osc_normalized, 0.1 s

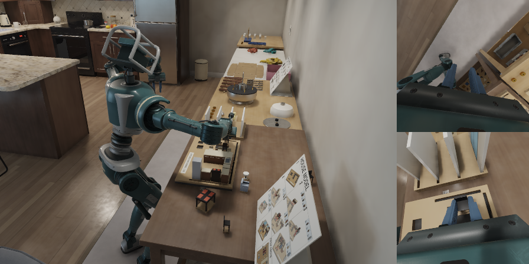R 478 -241 67, 51 48 -71, 69 -72 0, 24. L 350 361 188, 0 1 -100, 95 -32 -1, 30. Base. Camera -499 -1367 855, 51 73 -46, 83 -56 1

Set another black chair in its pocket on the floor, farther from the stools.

[0.001, -0.002, -0.014, 0.000, 0.000, 0.000, 0.66, 0.000, 0.000, 0.000, 0.000, 0.000, 0.000, 0.46, 0.000, 0.000, 0.000]
